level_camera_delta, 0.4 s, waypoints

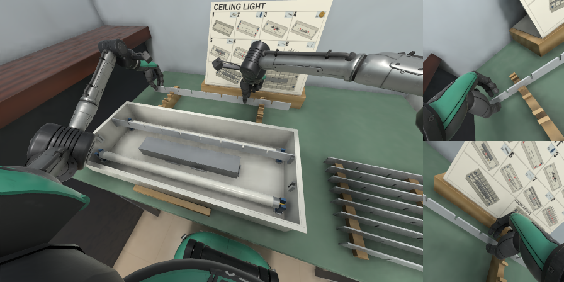R 119 343 491, 2 100 7, 30 -7 95, 20, tips 15 29 125, 24 64 125, 6 64 125, -10 40 66, -22 39 60. L -270 340 613, 2 100 6, -31 6 -95, 20, tips 15 -29 125, 24 -64 125, 6 -64 125, -10 -40 66, -22 -39 60. Base. Head 18 42. Camera 421, -4 78 62, 100 6 0

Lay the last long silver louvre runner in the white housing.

R500503500500500500496t500504500i500498500m500497500r500500499l500500500 L501503501501501500496t500496500i500503500m500502500r500501499l500500500 B500500499 E499500
